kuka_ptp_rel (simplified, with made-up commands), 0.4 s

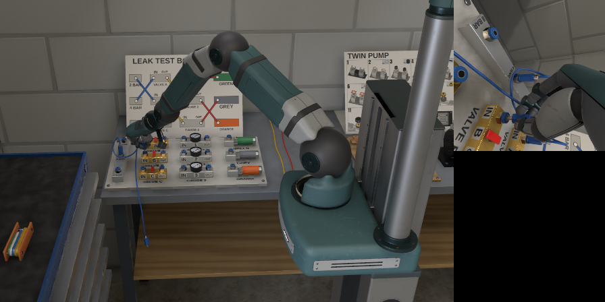R joints 48 56 85 -9 -45, 521 -534 882, -11 -52 -85, 97 -23 2, 5, tips 15 37 124, 24 54 125, 6 59 126. Torso joints 673. Base. Camera 347 1037 1797, -5 -85 -52, -100 6 0

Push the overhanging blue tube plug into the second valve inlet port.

PTP_REL {A1 -0.12, A2 0.14, A3 0.70, A4 -0.83, A5 0.08}
GRIP(0.0)
